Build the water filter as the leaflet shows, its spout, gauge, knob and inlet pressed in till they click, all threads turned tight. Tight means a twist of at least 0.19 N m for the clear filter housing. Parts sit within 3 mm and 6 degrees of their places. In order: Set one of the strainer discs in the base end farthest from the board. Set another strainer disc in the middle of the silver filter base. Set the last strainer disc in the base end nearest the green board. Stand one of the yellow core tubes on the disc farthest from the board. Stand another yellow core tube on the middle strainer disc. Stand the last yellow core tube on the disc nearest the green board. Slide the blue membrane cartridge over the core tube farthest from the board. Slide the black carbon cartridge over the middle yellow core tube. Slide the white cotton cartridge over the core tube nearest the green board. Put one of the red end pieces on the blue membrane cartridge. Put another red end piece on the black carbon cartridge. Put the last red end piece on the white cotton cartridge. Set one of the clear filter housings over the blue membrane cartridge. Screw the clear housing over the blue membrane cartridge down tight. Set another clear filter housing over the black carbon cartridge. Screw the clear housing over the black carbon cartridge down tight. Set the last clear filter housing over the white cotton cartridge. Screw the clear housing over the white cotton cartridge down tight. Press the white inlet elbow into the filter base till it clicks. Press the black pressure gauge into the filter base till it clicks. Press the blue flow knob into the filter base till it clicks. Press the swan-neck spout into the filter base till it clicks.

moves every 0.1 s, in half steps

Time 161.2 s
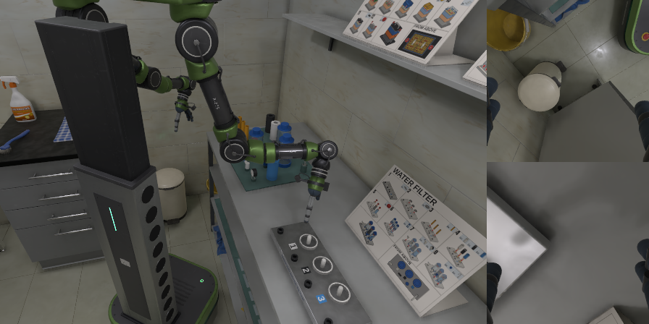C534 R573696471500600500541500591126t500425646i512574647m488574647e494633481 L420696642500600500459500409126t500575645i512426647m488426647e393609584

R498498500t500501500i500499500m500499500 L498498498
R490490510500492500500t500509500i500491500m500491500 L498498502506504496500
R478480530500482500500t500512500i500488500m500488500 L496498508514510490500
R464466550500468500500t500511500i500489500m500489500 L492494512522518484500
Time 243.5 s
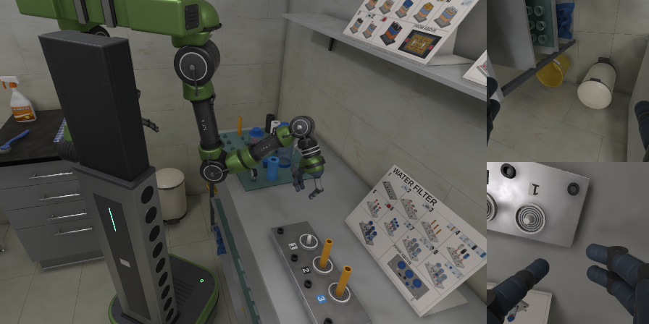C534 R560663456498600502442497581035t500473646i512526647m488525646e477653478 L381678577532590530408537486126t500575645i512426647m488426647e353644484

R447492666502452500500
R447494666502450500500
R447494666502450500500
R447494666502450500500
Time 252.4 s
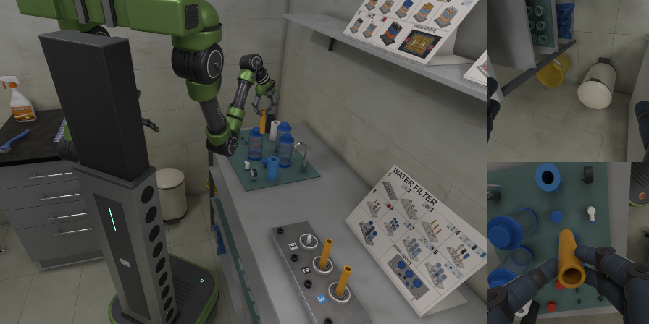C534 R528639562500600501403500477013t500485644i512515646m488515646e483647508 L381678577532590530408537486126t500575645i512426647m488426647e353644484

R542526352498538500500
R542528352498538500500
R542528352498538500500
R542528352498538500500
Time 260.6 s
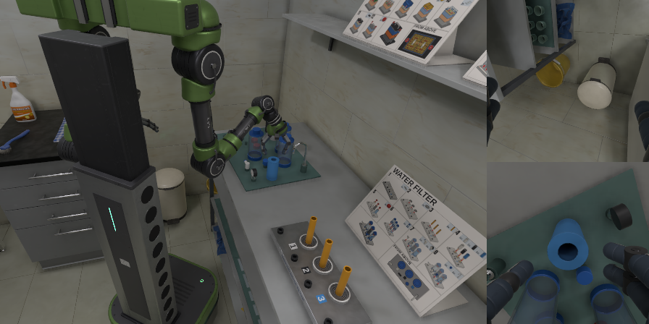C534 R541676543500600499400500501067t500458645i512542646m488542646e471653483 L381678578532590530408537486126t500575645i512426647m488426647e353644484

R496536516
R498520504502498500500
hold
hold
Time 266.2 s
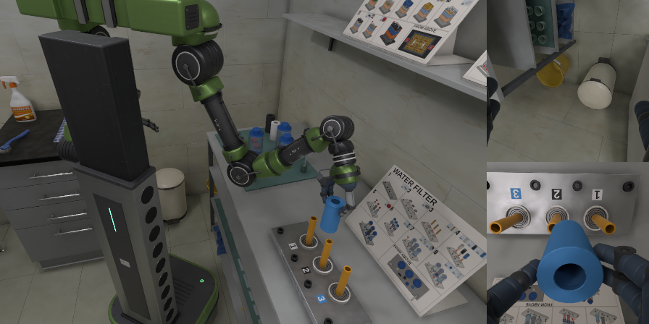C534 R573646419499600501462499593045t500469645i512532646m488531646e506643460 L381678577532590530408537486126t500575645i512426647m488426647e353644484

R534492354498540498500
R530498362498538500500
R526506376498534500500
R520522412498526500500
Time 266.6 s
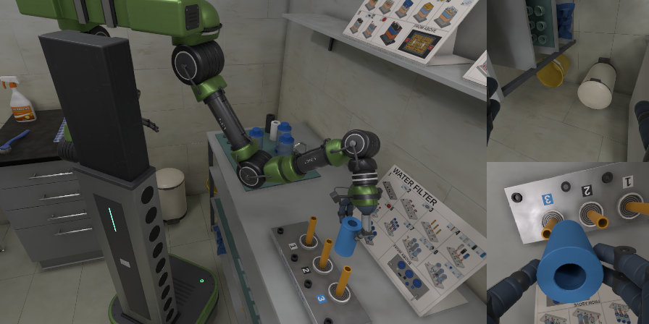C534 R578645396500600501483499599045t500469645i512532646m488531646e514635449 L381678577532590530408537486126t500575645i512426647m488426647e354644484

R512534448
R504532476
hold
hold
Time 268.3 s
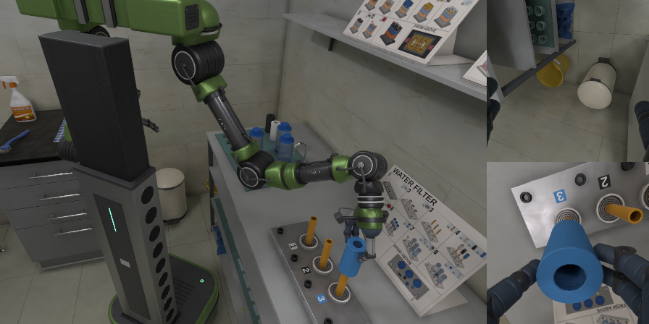C534 R581655386501600501492499600045t500469645i512532646m488531646e514634447 L381678577532590530408537486126t500575645i512426647m488426647e354644484

R496552502
R496574502
R498588500
R500586500
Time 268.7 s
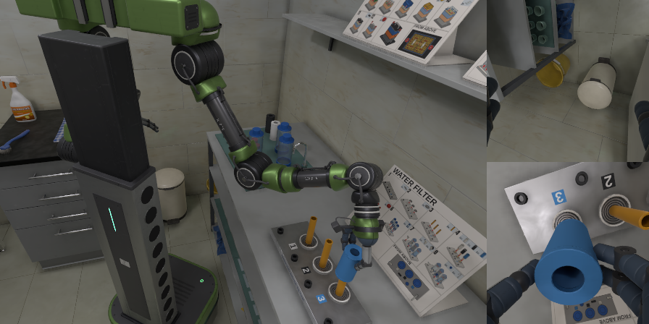C534 R581663386500600502492498600045t500469645i512532646m488531646e512637448 L381678577532590530408537486126t500575645i512426647m488426647e353644484

R498584502
R496582504
R496570502
R496560502
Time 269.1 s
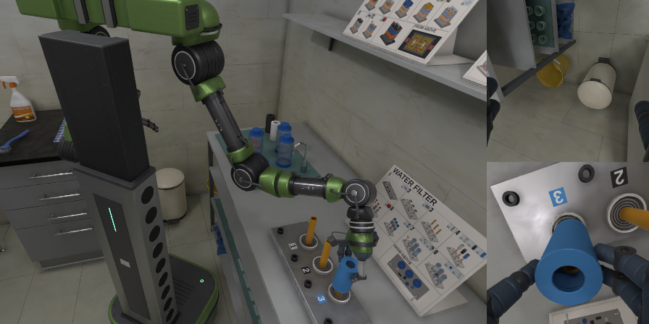C534 R581677386500600501492499600045t500469644i512532646m488531646e509639450 L381678577532590530408537486126t500575645i512426647m488426647e354644484

R498548502
R498534502
R498520502
hold
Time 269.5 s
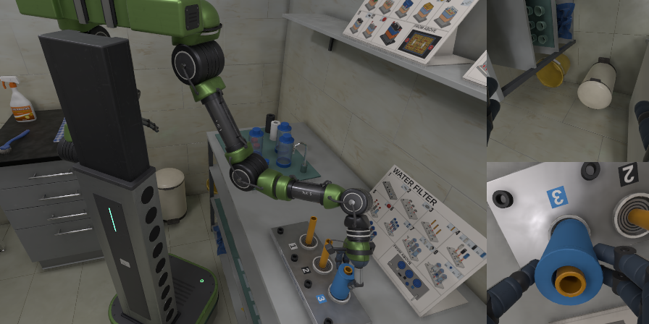C534 R581684386500600501492499600045t500469644i512532646m488531646e508639451 L381678577532590530408537486126t500575645i512426647m488426647e354644484

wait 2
R498498502
hold
Rt500511498i500490498m500490498
Rt500504500i500497500m500497500
Rt500499500i500501500m500501500
Rt500498500i500502500m500502500
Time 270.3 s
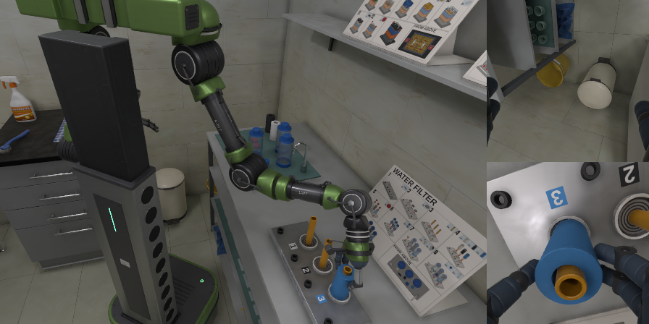C534 R581685386501600501492499600048t500467645i512533647m488532647e508640451 L381678577532590530408537486126t500575645i512426647m488426647e354644484

R498492502t500497500i500503500m500503500
R498462502t500496500i500504500m500504500
R498428510500498500500t500491500i500508500m500509500
R494406544500490498500
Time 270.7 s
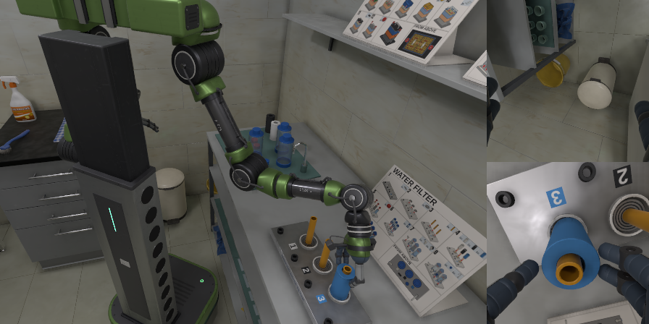C534 R581678387501600501491499600060t500461645i512539647m488538647e508639451 L381678577532590530408537486126t500575645i512426647m488426647e354644484

R488406586500480498500
R482428626500472498500t500497501m500502500
R478452652502466498500
R475472666502464498500
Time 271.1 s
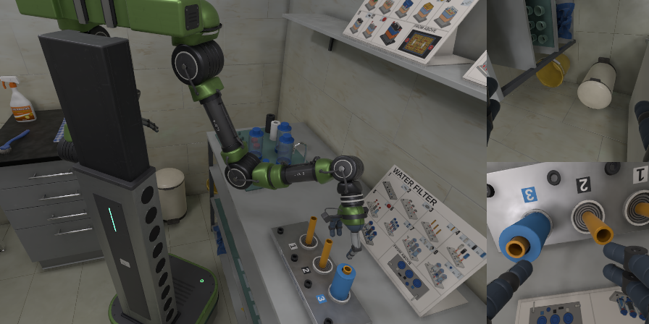C534 R578667406502600501477499597068t500457646i512542646m488542647e504644458 L381678577532590530408537486126t500575645i512426647m488426647e354644484

R473482670502462498500
R473486670502462498500
R473488670502462496500
R473488670504462496500
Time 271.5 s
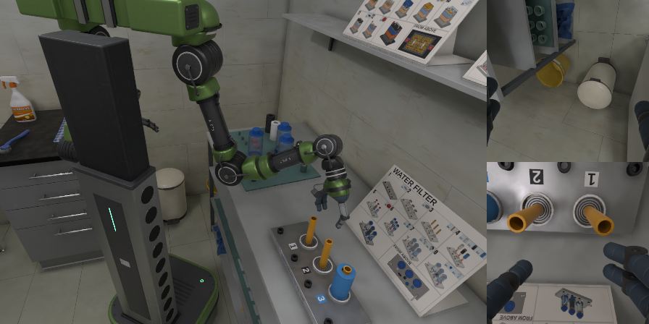C534 R575665429503600501460500592068t500457646i512542646m488542647e494649469 L381678577532590530408537486126t500575645i512426647m488426647e353644484

R473488670504462498500
R473486670504462498500
R475486670504462498500
R475488670504462498500
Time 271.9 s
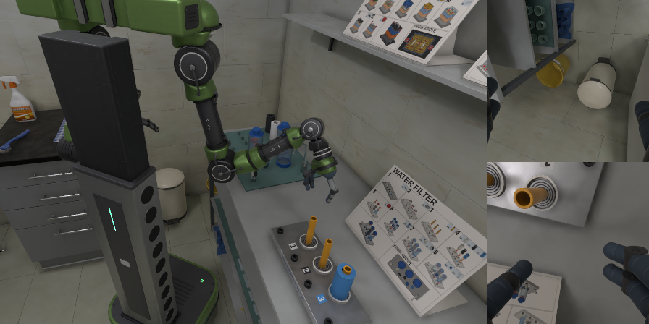C534 R572663455504600503442500582068t500457646i512542646m488542647e486652476 L381678577532590530408537486126t500575645i512426647m488426647e353644484

R475488670504460498500
R473488670504460498500
R475486670504460498500
R475488670504462498500
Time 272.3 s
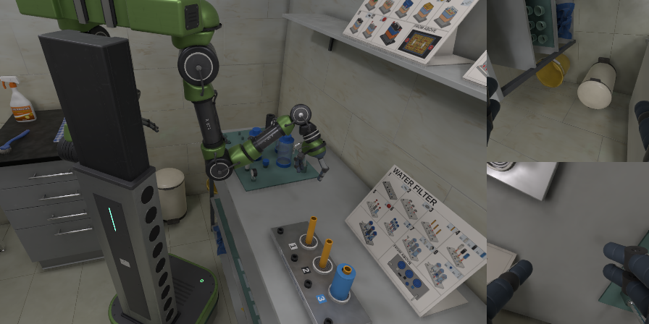C534 R568661485505600505424500565068t500457646i512542646m488542647e481652481 L381678577532590530408537486126t500575645i512426647m488426647e353644484

R475488670506462498500
R475488672506462498500
R475488672506462498500
R475488672506462498500
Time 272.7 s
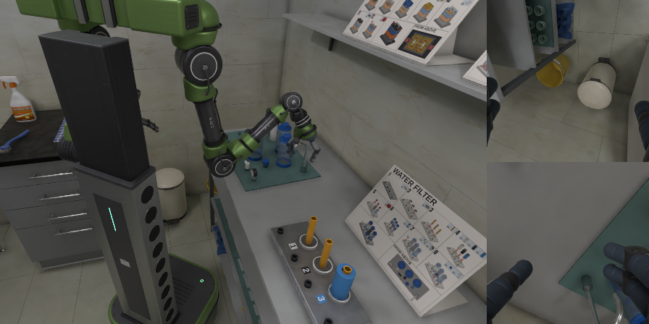C534 R564659512504600508413500549068t500457646i512542646m488542647e482652485 L381678577532590530408537486126t500575645i512426647m488426647e353644484

R475486670506462498500
R475486670506462498500
R475486670504460500500
R475486670504460500500
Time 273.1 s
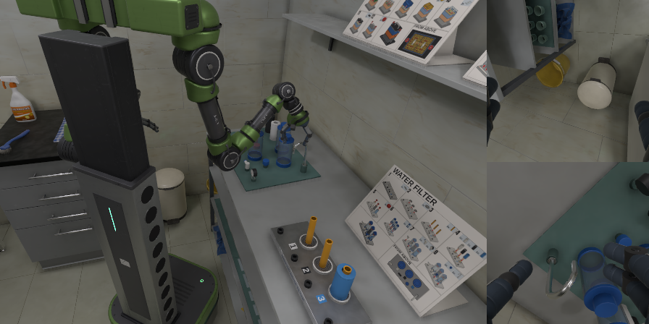C534 R561657538503599511404500530068t500457646i512542646m488542647e486651492 L381678577532590530408537486126t500575645i512426647m488426647e353644484

R475486670506462500500
R475486670506462500500
R475486670506462498500
R475486670506462498500
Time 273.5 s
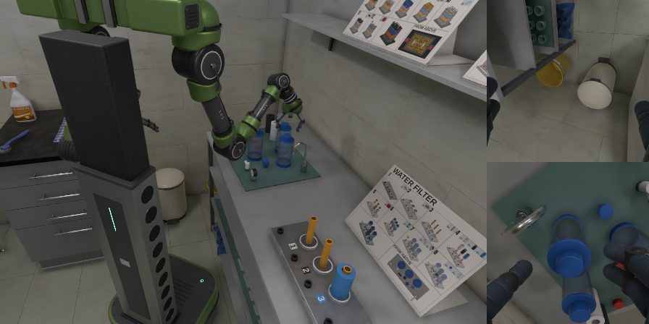C534 R557655565501599513400500509068t500457646i512542646m488542647e491647504 L381678578532590530408537486126t500575645i512426647m488426647e353644484

R475486670506462500500
R475484670506462500500
R475484670506462500500
R475486668506462500500
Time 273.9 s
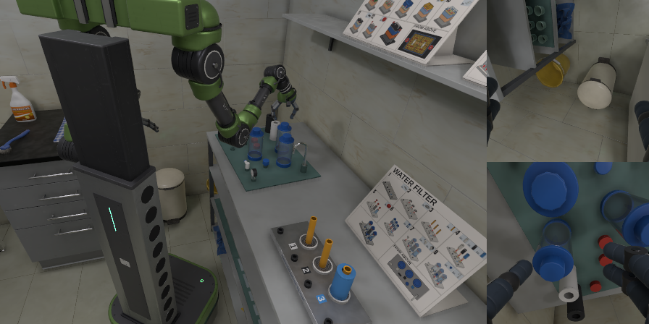C534 R554653589498599514400500491068t500457646i512542646m488542647e494641518 L381678577532590530408537486126t500575645i512426647m488426647e353644484

R475486668506462500500
R475486668506462500500
R475484668506462500500
R475484668506462500500
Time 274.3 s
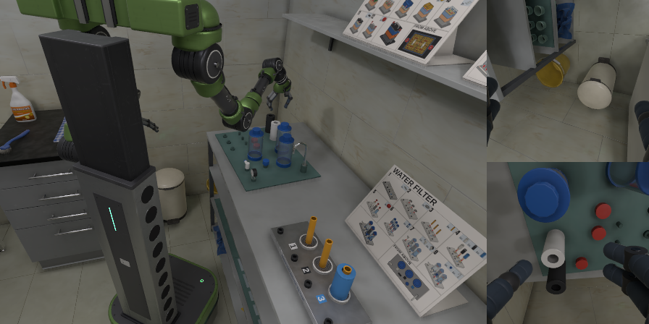C534 R551652615495599516404499471068t500457646i512542646m488542647e498630532 L381678578532590530408537486126t500575645i512426647m488426647e353644484

R477484668506462500500
R478486660506464500500
R480486646506466500500
R484488620506472500500
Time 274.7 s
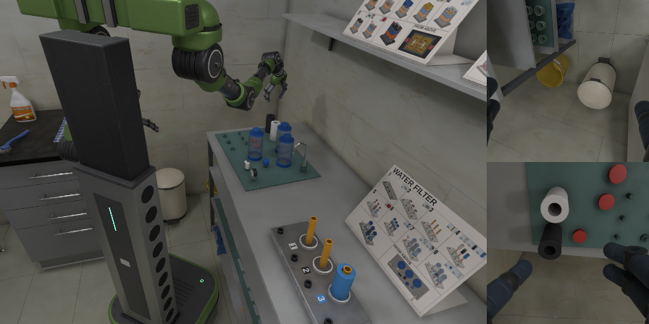C534 R547650644491598516413500450068t500457646i512542646m488542647e500614548 L381678578532590530408537486126t500575645i512426647m488426647e353644484

R486488592504478500500
R492492556
hold
hold
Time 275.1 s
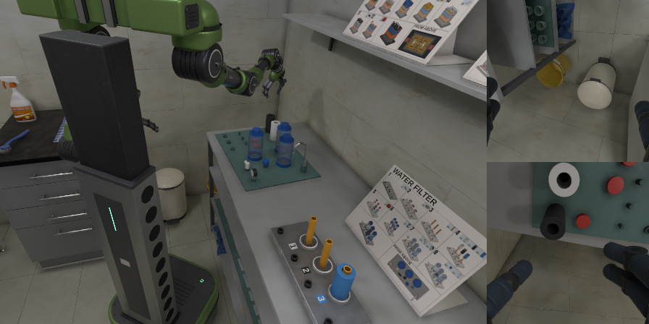C534 R546649653489598516417500444068t500457646i512542646m488542647e502601555 L381678578532590530408537486126t500575645i512426647m488426647e353644484

hold
hold
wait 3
R498498496
R500498494
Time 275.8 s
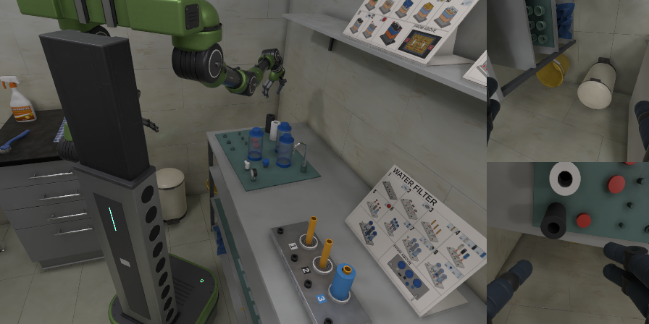C534 R546649653489598516417500444068t500457646i512542646m488542647e502601555 L381678578532590530408537486126t500575645i512426647m488426647e353644484

hold
hold
R498498496
hold
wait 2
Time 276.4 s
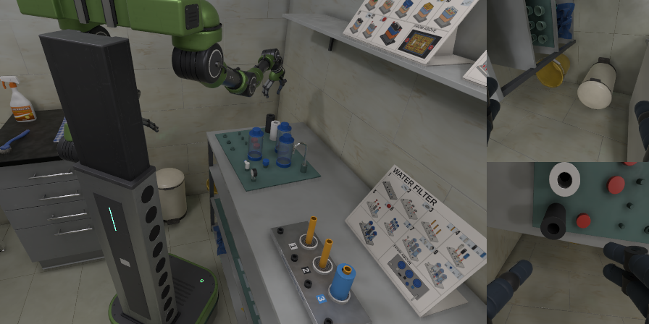C534 R546649653489598516417500444068t500457646i512542646m488542647e502602555 L381678578532590530408537486126t500575645i512426647m488426647e353644484

B503503498
B510513492
B520526484
R494500506500500500500 B527536478
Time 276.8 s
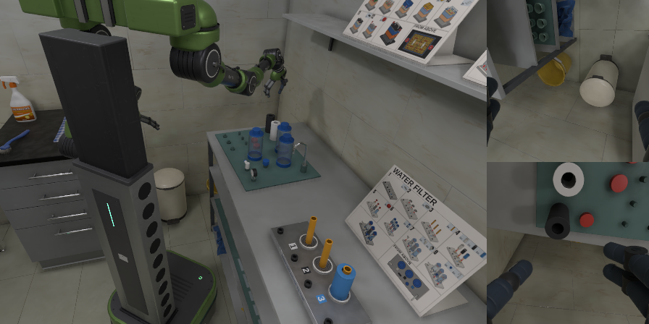C534 R548648655490598517415500447068t500457646i512542646m488542647e500601559 L381677585533590530408537489126t500575645i512426647m488426647e350644491

B530539477
B528535479
B520526485
B509512492
